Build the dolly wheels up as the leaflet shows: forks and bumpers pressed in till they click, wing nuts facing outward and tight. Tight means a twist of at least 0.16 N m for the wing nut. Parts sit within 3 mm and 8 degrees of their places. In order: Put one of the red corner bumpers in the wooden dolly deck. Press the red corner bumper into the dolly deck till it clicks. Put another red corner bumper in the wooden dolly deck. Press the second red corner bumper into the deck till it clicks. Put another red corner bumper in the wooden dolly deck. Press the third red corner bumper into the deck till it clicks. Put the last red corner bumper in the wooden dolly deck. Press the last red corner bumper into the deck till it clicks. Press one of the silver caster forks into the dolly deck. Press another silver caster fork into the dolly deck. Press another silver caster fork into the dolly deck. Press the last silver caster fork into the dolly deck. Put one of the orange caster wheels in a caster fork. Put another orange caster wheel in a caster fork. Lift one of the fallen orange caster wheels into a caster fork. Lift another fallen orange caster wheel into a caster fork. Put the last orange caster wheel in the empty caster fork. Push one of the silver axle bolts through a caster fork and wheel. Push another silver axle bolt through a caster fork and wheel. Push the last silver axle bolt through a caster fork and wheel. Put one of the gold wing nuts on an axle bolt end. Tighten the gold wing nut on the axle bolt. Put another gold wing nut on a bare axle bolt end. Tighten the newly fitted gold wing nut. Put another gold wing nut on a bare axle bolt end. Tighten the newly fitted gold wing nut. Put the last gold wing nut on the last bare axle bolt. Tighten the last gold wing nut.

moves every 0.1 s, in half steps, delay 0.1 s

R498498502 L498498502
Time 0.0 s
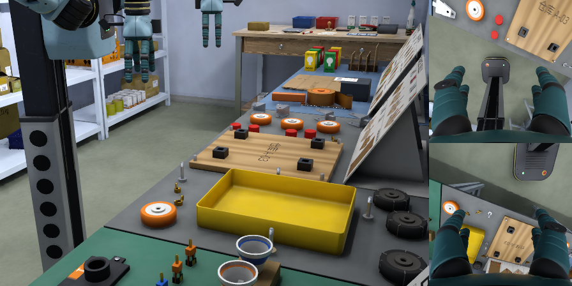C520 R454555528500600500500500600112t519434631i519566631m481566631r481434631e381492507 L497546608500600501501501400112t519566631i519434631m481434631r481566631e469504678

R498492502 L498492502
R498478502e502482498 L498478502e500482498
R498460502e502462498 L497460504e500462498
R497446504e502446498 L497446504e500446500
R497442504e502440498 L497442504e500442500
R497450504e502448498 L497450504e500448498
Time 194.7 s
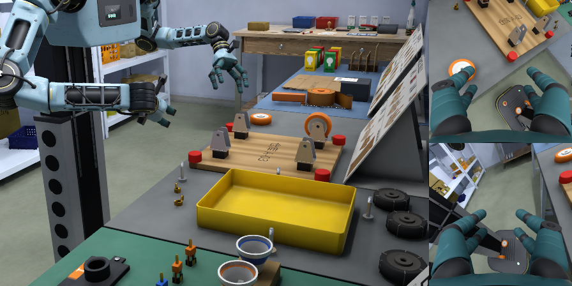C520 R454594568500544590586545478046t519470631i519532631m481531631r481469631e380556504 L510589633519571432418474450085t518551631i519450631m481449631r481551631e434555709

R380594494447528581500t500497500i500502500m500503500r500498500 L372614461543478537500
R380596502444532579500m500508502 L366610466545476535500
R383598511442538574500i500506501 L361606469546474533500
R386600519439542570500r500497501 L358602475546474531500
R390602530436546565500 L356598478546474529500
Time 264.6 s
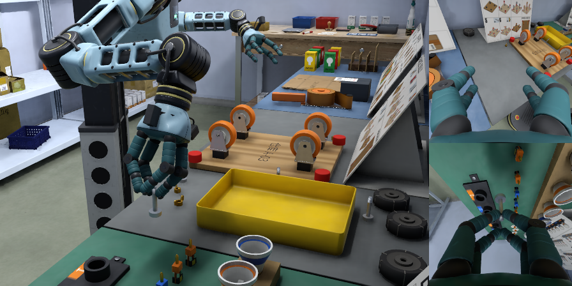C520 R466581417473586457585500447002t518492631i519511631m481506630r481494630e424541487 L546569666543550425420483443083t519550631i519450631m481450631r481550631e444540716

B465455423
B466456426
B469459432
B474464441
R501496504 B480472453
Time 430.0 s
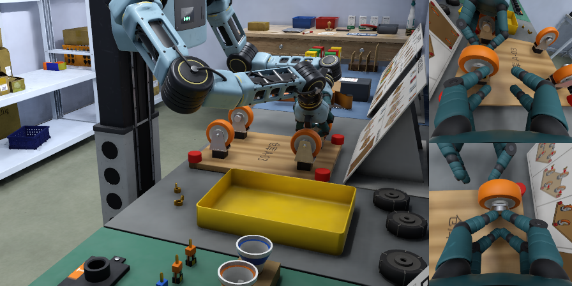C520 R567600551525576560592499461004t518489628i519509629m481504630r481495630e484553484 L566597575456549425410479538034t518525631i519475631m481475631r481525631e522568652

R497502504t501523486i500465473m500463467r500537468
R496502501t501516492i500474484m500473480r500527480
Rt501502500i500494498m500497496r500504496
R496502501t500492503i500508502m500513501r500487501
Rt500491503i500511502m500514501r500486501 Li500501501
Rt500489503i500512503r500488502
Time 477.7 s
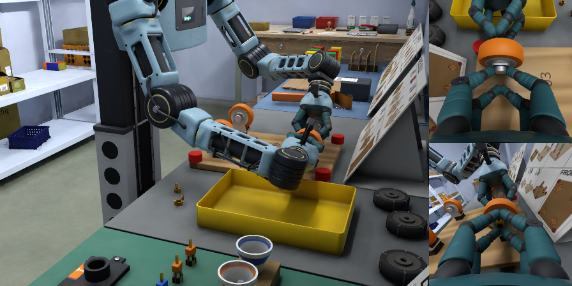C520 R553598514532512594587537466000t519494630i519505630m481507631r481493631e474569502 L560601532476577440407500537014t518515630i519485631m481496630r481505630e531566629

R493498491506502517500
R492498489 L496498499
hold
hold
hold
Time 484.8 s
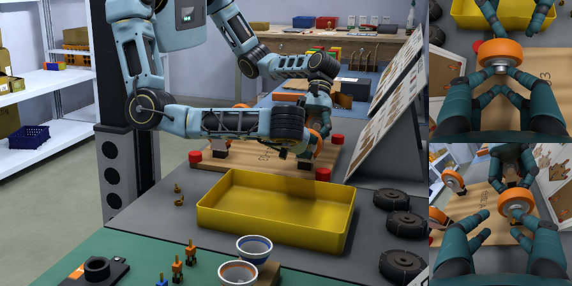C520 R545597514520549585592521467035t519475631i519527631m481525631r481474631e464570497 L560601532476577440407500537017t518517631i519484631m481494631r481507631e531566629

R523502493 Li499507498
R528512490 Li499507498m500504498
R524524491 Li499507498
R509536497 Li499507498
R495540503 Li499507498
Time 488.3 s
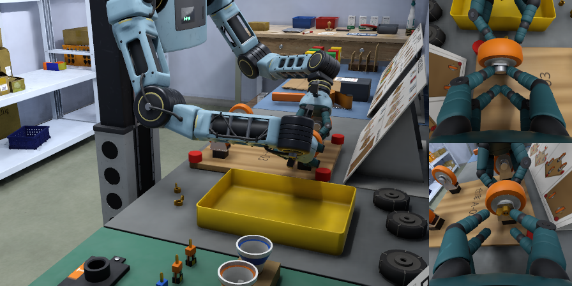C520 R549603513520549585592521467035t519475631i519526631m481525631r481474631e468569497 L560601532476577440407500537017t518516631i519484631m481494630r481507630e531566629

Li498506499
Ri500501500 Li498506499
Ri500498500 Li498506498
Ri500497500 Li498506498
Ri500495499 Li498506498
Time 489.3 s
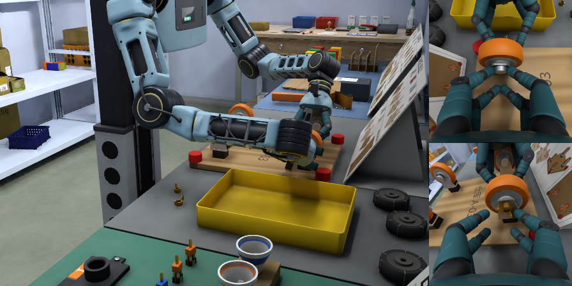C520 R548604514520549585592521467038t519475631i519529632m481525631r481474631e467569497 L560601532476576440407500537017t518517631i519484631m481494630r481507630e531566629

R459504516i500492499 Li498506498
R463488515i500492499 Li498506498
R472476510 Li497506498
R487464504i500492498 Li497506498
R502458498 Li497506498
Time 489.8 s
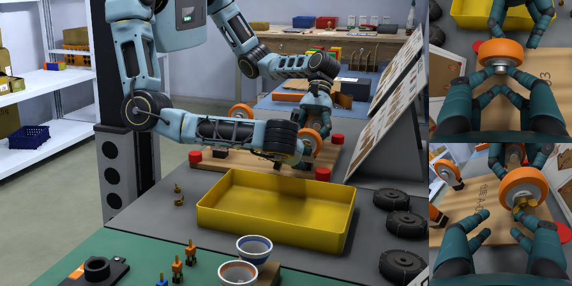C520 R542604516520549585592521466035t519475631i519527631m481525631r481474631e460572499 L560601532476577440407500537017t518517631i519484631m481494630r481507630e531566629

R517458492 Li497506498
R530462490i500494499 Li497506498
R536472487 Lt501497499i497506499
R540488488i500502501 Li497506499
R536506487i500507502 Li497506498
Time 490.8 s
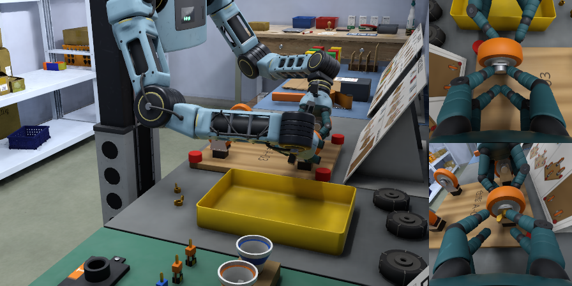C520 R550600513520548585592521467025t519475631i519516629m481525631r481474631e469569497 L560601532476577440407500537017t519516631i519483631m481494630r481507630e531566629

Ri500514503 L497500495500502500500i498506498
Li498506498
Ri500503501 Li498506498
Ri500497500 Li498506498
Ri500493499 Li498506499
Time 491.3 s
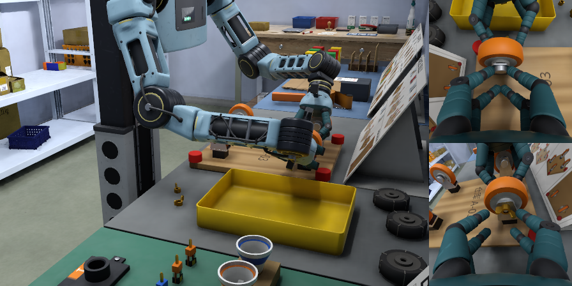C520 R549603514519549585592521467042t519475631i519533632m481525631r481474631e468569497 L560601532476576440407500537017t519517631i519484631m481494630r481507630e532566629

Ri500492499 Li498506499
Ri500493499 Li498506499
Ri500493498 Li498506498
Ri500492498 Li498506498
Ri500491498 Li498506498
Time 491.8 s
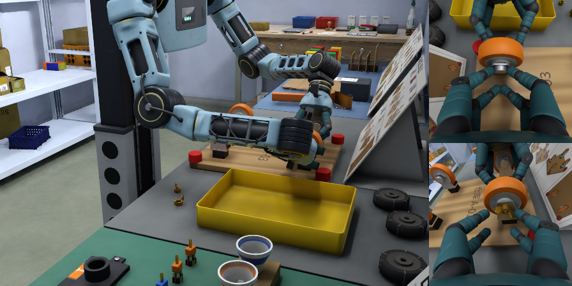C520 R549603514519549585592521467038t519475631i519530632m481525631r481474631e468569497 L560601532476576440407500538017t519517631i519484631m481494630r481507630e532566629

Ri500491498 Li498505498
Ri500490498 Li498505498
R494498499i500490498 Li498505498
Ri500489498 Li498506499
Ri500488498 Li498506499
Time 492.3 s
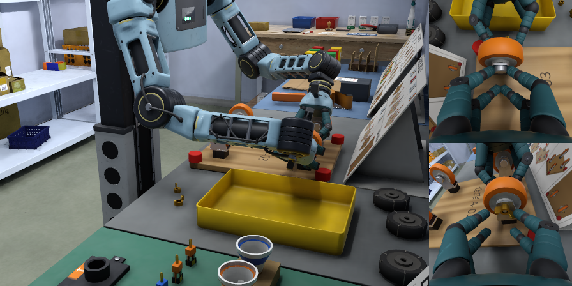C520 R549603514520549585592521467038t519475631i519529631m481525631r481474631e468569497 L560601532476576440407500538017t519517631i519484631m481494630r481507630e532566629

Li498506499
Ri500487497 Li498506498
Ri500487497 Li498506498
R494498499i500486497 Li498506498
Li498506498
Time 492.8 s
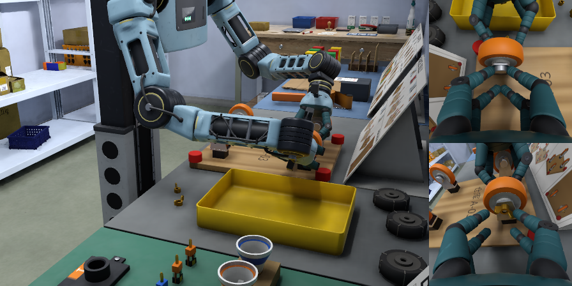C520 R549603514520549585592521466037t519475631i519528632m481525631r481474631e468569497 L560601532476576440407500538017t519517631i519484631m481494630r481507630e532566629

R494490499i500486496 Lt500498499i499503499m500502499r500498499
R496478497i500485496 L494498497t499500500i500500501m500499500r500499500
R496470497 Lt500502500i500498500m500498500r500502500
R498472498 Lt500505500i500496500m500496500r500504500
R494476501i500493498 Lt501506500i500494500m500489500r500511500
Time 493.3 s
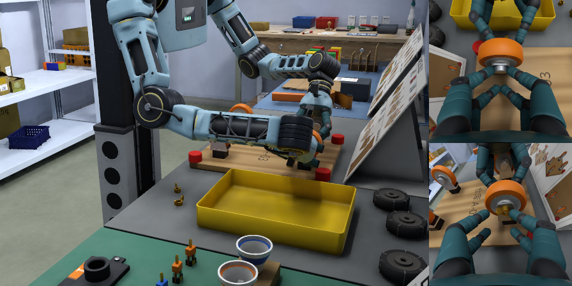C520 R549601513520549585592521466030t519475631i519521630m481525631r481474631e468569497 L560601532476576440407500537018t518518631i519483631m481493631r481507631e532566629

R487478504i500497499 L496498497t500506500i500493500m500489500r500511500
R481480507i500501500 Lt500501500
R476484511i500503501 L498498500t500497500i500495500m500495500
R474492512i500508502 Li500498500
R474498512i500509502 Lt500499500i500501500m500501500r500499500
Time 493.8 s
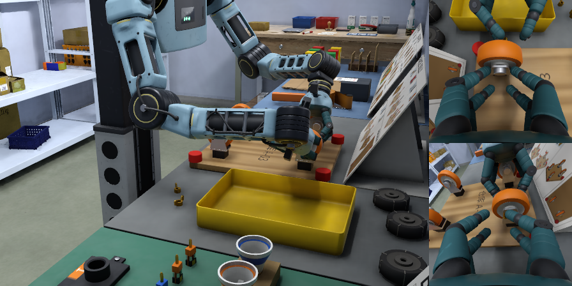C520 R547597514520549585592521466025t519475631i519517629m481525631r481474631e464570497 L559600531476577441407500538029t519522631i519476631m481481631r481519631e532566629

R474506512i500507502 Lt500498499i500507499m500505499r500496499
R476512509
R481518507i500502501
R489520504 Li500504499m500504499r500496499
R493518503
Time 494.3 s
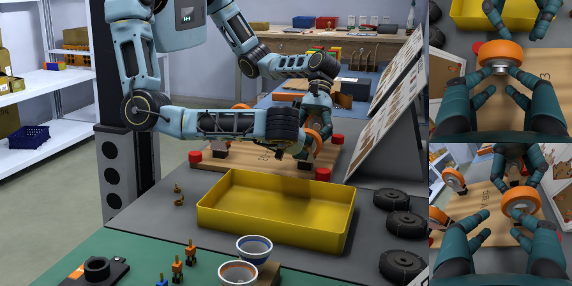C520 R543598516520549585592521467033t519475631i519524631m481525631r481474631e461571498 L560600532476577441407500538024t519520630i519479631m481485630r481516630e532566629

Lt500498500r500497500
R498500502 Li500504499
R500490502i500501500
R504480501 Lt500499500i500503500r500500501
R510476498 Lm500499501r500501501
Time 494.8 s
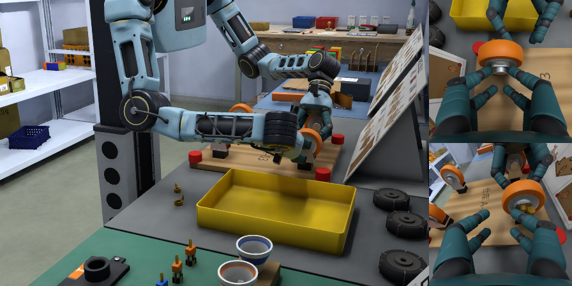C520 R542600516520549585592521467033t519475631i519524631m481525631r481474631e460571498 L560600532476577441407500538023t519519631i519480631m481488629r481512630e532566629

R517478494 Li500502500r500502501
R521486493 Lt499500500m500498501
R521492493 Li500501499
R519498493
R513500496 Li500501500r500501500
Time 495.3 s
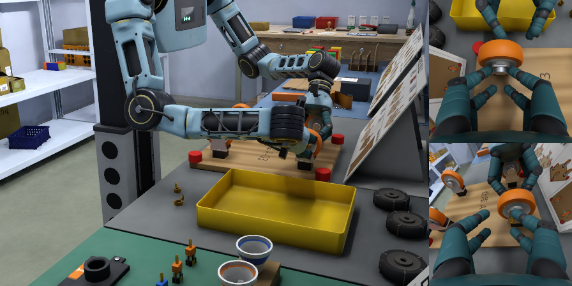C520 R545597515519549585592521467034t519475631i519525631m481525631r481474631e464570497 L560600532476577440407500538024t518520631i519480631m481486630r481514631e532566629

Lt501500500
R502500500 Lr500501500
Lm500499500
hold
hold
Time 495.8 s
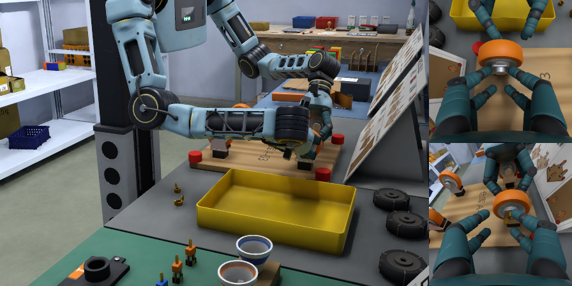C520 R547597514519549585592521467034t519475631i519525631m481525631r481474631e466569497 L560600532476577440407500538024t519520631i519479631m481486630r481515631e532566629

hold
hold
R499500504 L499500504
hold
hold
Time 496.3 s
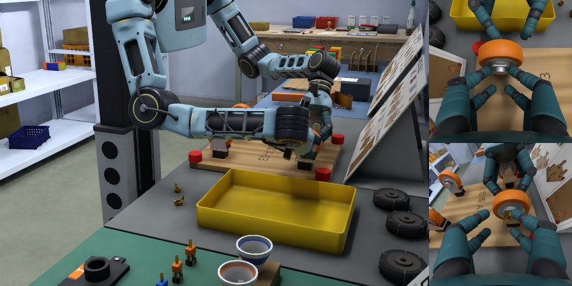C520 R547597514519549585592521467034t519475631i519525631m481525631r481474631e466569497 L560600532476577440407500538024t519520631i519479631m481485630r481515631e532566629

hold
hold
Lt500495499i500509498m500507498r500493498
R498498502
Lm500507498r500493498
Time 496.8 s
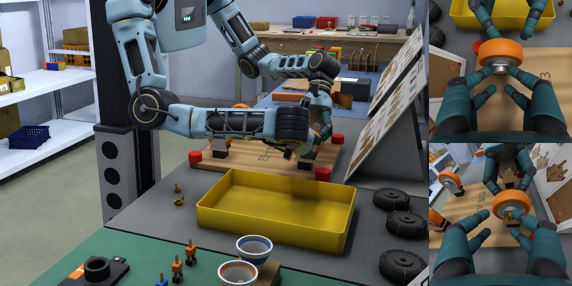C520 R547597514519549585592521467034t519475631i519525631m481525631r481474631e466569497 L560601532476577441407500538023t519519631i519480631m481486630r481514631e532566629

Lt500496499i500508497m500506498r500495498
Lt500494498i500509497m500505498r500495498
Li500510496m500506498r500495498
Lt500493498i500511496m500506498r500494498
Lt500492498i500513496m500507498r500493498
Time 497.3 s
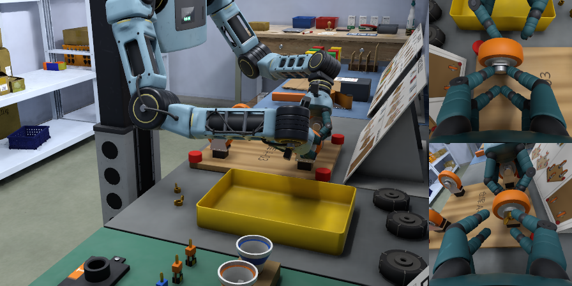C520 R547597514519549585592521467034t519475631i519525631m481525631r481474631e466570497 L560601532476577441407500538017t519516630i519483630m481494628r481507628e532566629

Lt500491497i500514495m500507497r500492497
Lt500490497i500516494m500509496r500491496
Lt500489496i500517493m500511495r500489495
Li500519492m500512494r500488494
R502502500 Lt500488495i500520491m500513493r500487493
R507508497 Lt500487495i500521491m500514493r500486493
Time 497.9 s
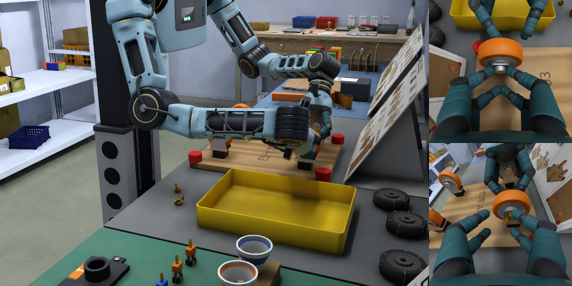C520 R547597514519549585592521467034t519475631i519525631m481525631r481474631e466569497 L560601532476577440407500538015t519515630i519484630m481495628r481506629e532566629

R509514497 Li500522490m500515492r500485492
R507520497 Lt500486494i500524489m500516491r500484491
R504522499 Li500525488m500517490r500483490
R500526500i500504501 Lt499486494i500527487m500518490r500482489
R498524500 Lt499485494i500529486m500519489r500481489
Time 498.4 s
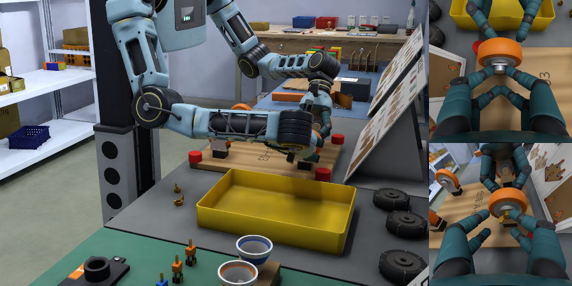C520 R549599514520548585592520467030t519475631i519521630m481525631r481474631e468569497 L560600532476577440407500538015t519514629i519483631m481495628r481506628e532566629

R496520501i500507502 Li500530485m500520488r500480488
Lt499485494i500530484m500521487r500479487
Ri500509502 Lt499484493i500531482m500522486r500478486
Ri500510503 Li500532481m500523485r500477485
L500504500500500498500t499483492i500533480r500476484
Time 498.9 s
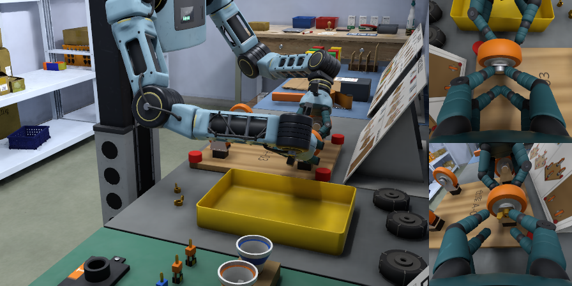C520 R549600514521548585592519467030t519475631i519521629m481525631r481474631e468569497 L560600532475576440407500538013t519513629i519484631m481495628r481506628e532566629

Ri500511503 Lt500482492i500534480m500524484r500475484
Ri500512503 Lt500481491i500535479m500525483r500474482
Ri500513503 Li500536478m500526482r500473482
Lt499480490i500537476m500527480r500472480
Ri500514504
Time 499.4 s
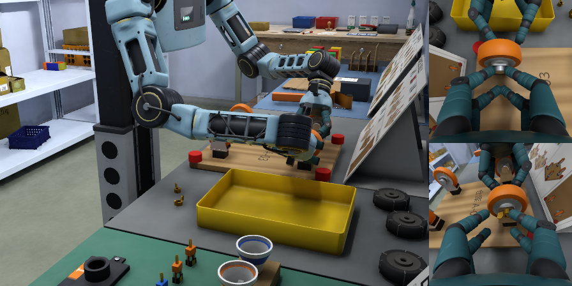C520 R549600514521548585592519467030t519475631i519522630m481525631r481474631e468569497 L560600532476576440407500538013t519513629i519484631m481496628r481505628e532566629

Ri500514504 Lt499478489i500538474m500529478r500471478
Ri500515504 Li500539474r500470478
Ri500515503 Lt499477488i500540472m500530476r500469476
Ri500515503
Lt499476487i500541470m500532474r500468474
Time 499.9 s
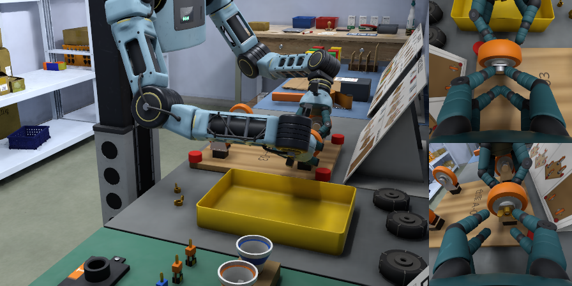C520 R549601513520548585592520467038t519475631i519529633m481525631r481474631e468569497 L560600532476576440407500538012t519513629i519485630m481496628r481505628e532566629

Ri500508501 Lt499475486i500541469r500467473
Ri500506500 Li500542468m500533473r500466472
Ri500505500
Ri500504500
Ri500503500
Ri500502500
Ri500501500
Ri500501500
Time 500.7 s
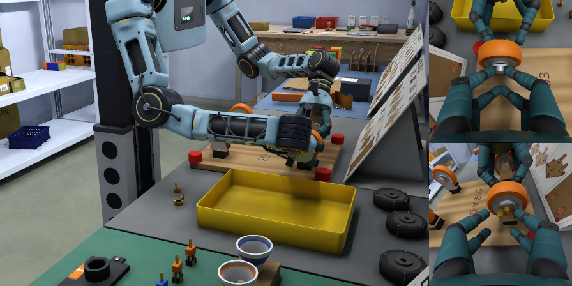C520 R549601514520549585592520467038t519475631i519529632m481525631r481474631e468569497 L560600532476576440407500537012t519513629i519485630m481496628r481505628e532566629

Ri500499500
Ri500499500
R498504502i500498500 Lt499478489i500538474m500529478r500470477
R498494500i500498500 Lt500490496i500518492m500514492r500486492
R496484497i500497500 L499506504t500501500i500499500m500499500r500501500
R492480485 L501506506t500503500i500497500m500497500r500503500
R487480468i500496499 L503504509t500504500i500496500m500496500r500504500
R479478450 L506496517r500502500
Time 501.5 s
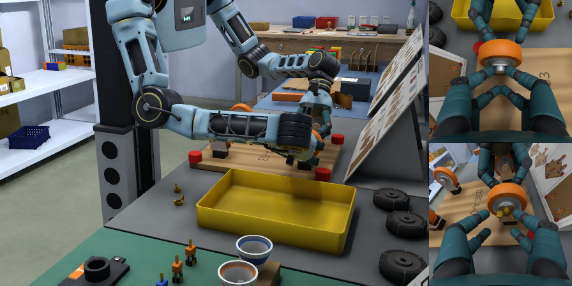C520 R549600513520549585592521467036t519475631i519527632m481525631r481474631e468569496 L560600532476576440407500538016t519515629i519483631m481494628r481507629e532566629

R473470439i500499500 L510480528
R475462450e490482462 L512458538m500496500r500504500
R485454467e491484466 L514438545t500500501m500492502r500508501
R492456487e494486473 L511420534t499501502m500491503r500509502
R496462497e495490479 L507410523t499502501m500492502r500507502
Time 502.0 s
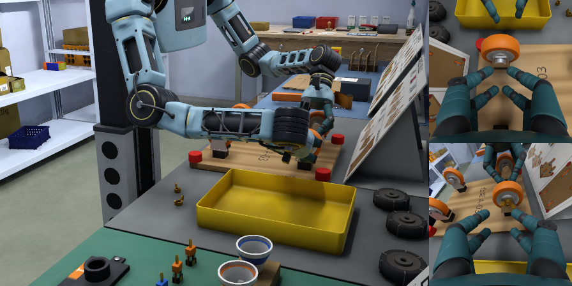C520 R545593503520549585592521466034t519475631i519525631m481525631r481474631e465566490 L562594538476577440407500537021t519518630i519481631m481487629r481513629e533565635

R498472502 L502412510t499502501
L499422504m500497501r500503501
L498444502
R498498502 Li500499500
Lm500499500
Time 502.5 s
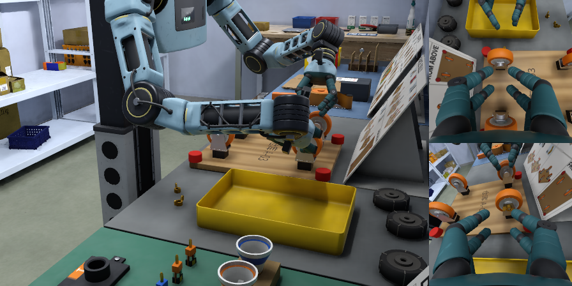C520 R545589503520549585592521467034t519475631i519525631m481525631r481474631e464565488 L563579540476577440407500537023t518520631i519481631m481481631r481519631e537562634

hold
hold
hold
B499499498
B494495489
B487489474
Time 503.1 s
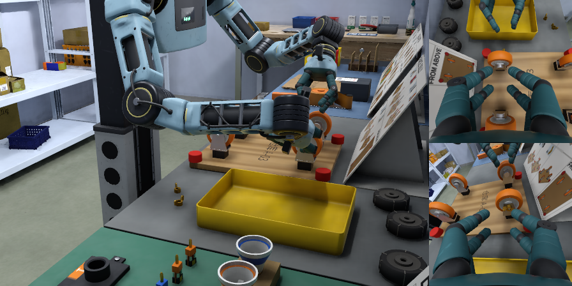C520 R545589503520549585592521467034t519475631i519525631m481525631r481474631e464565488 L563579540476577440407500538024t518520631i519480631m481480631r481520631e537562634

L494498499 B478482458
B471477445
B465472435
B461470428
B459469424
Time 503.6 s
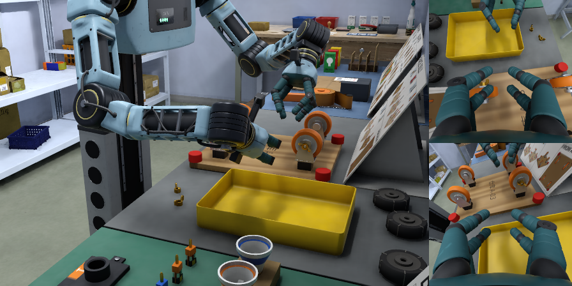C520 R516589486532549581586521453034t519475631i519525631m481525631r481474631e434565484 L540579520467577445414500551024t518520631i519480631m481480631r481520631e529562617

B459469424
B461470428
B465473435
B471477445
B478482458
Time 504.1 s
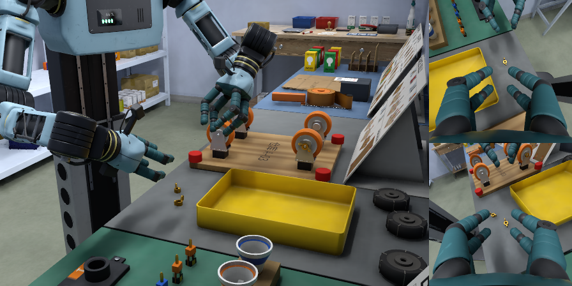C520 R464589469552549570571521433034t519475631i519525631m481525631r481474631e385565488 L495578495454577455430500572024t518520631i519480631m481480631r481520631e510562592

B486489473
hold
hold
hold
hold
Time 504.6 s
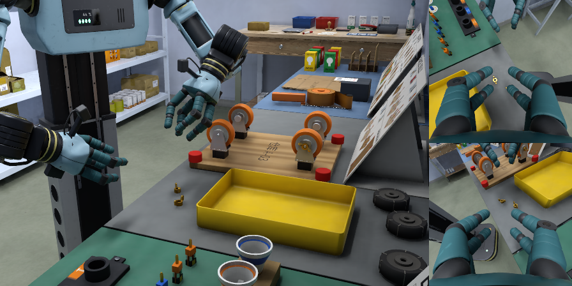C520 R447589466558549565565521427034t519475631i519525631m481525631r481474631e369565492 L480579490450577459437500577024t518520631i519480631m481480631r481520631e503562585

hold
hold
hold
hold
L502502502502498500500t500499500m500501500r500499500
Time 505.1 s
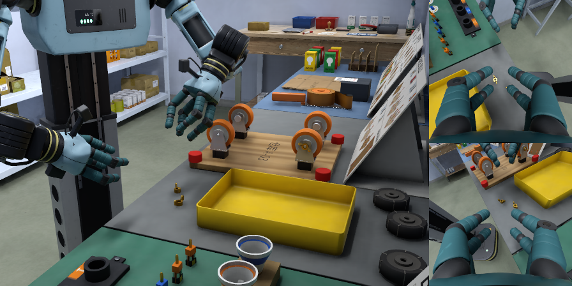C520 R446589466558549565565521427034t519475631i519525631m481525631r481474631e369565492 L480579490451577459437500577024t518520631i519480631m481480631r481520631e503562585

L499510508514486498500t500497499i500504499m500505499r500495499
L494522511531470497500t500487495i500519493m500520492r500480492
L491534517547452495500t500497499i500505499m500505498r500495498
L489544519556438492500t500487495i500519492m500519491r500481491
L489550521560430489500t500505503i500494503m500494503r500506503
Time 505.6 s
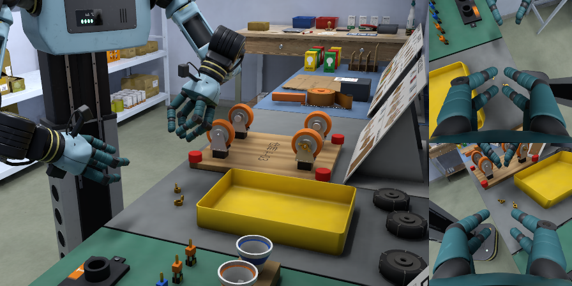C520 R447589466558549565565521427034t519475631i519525631m481525631r481474631e369565492 L480582491456582463428492569005t518512628i519490628m481491627r481508627e502562584

L489552521559424485500t500496499i500508498m500507498r500493498
L489554521555420482500t500507504i500490505m500491505r500510505
L489554523552418477500
L489554523549416473500
L489552523543418470500
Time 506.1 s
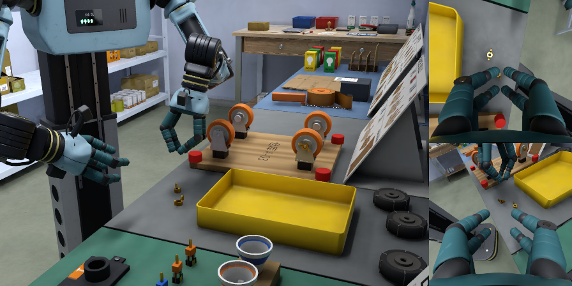C520 R447589466558549565565521427034t519475631i519525631m481525631r481474631e369565492 L479594496480597484402483513011t518515631i519487630m481487630r481513630e496563577

L489544519534428473500
L492534515524444477500m500499500
L494520511515464484500
hold
hold
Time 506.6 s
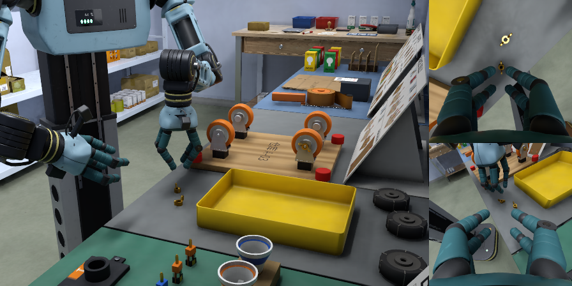C520 R447589466558549565565521427034t519475631i519525631m481525631r481474631e369565492 L478601498499600499404498472015t518516631i519485631m481484631r481516631e490564573

hold
hold
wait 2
L498532498
L495562495500502502500
L494580497
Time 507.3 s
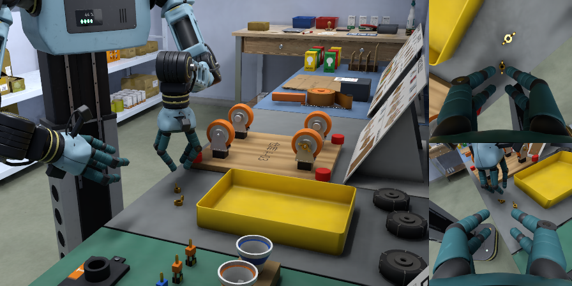C520 R447589466558549565565521427034t519475631i519525631m481525631r481474631e369565492 L477602499500600500405500469015t518516631i519485631m481484631r481516631e489564573

L496576499
L498558502
L497538504
L499520504
hold
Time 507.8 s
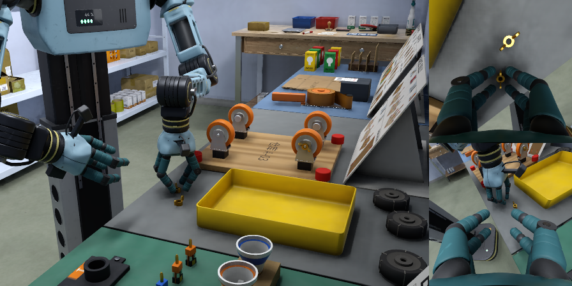C520 R447589466558549565565521427034t519475631i519525631m481525631r481474631e369565492 L477616498500600501405500470015t518516631i519485631m481484631r481516631e487566574

hold
L500500502
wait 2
Lt500494500i500505500m500505500r500494500
hold
Lt500494500i500505500m500505500
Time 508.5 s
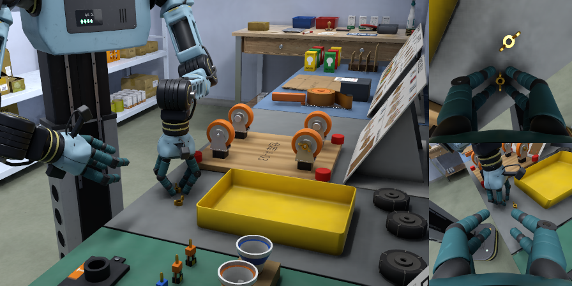C520 R447589466558549565565521427034t519475631i519525631m481525631r481474631e369565492 L477616498500600500405500470011t518513631i519486631m481486631r481514631e487566574

Lt500494500i500505500m500505500r500494500
Lt500494500i500505500m500505500r500494500
Li500505500m500505500r500494500
Lt500498499i500501499m500502499r500498499
L500492502t500495497i500507496m500508496r500493496
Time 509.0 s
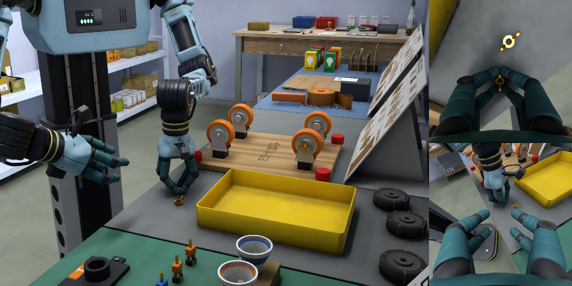C520 R447589466558549565565521427034t519475631i519525631m481525631r481474631e369565492 L477616498500600500405500470000t518506632i519491632m481491632r481508632e487566574

L500484502t500491495i500513493m500514493r500487493
L500470502t500490495i500517492m500517491r500483491
L500456500i500515493
L503448480i500513494e510480473
L506444458t500494497i500511495m500513494r500486493
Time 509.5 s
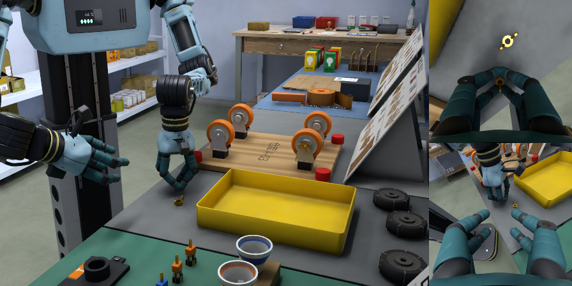C520 R447589466558549565565521427034t519475631i519525631m481525631r481474631e369565492 L476613498500600500405500470000t518504630i519494630m481493631r481507631e487565574

L508440430t500493497r500485493
L511436417t500493496m500514493
L508440420
L505450438t500492496i500513494m500516492r500484492
L504466462
